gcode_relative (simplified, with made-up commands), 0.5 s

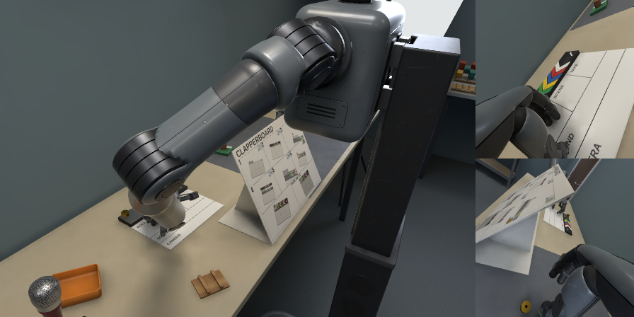R 317 -457 141, 0 0 -100, 42 91 0, 39, tips 17 19 123, 26 74 125, 6 74 125, -13 40 66. L 457 171 20, 0 0 -100, -85 53 0, 37, tips 17 -20 123, 26 -74 125, 6 -74 125, -13 -40 66. Base. Camera -114 779 711, 41 -77 -49, -87 -49 4

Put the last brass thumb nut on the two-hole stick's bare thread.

T1 G91 G1 X-0.4 Y-0.4 Z-26.6 A0.0 B0.0 C0.0 S39.0
T2 G91 G1 X0.0 Y0.0 Z0.0 A0.0 B0.0 C0.0 S40.7
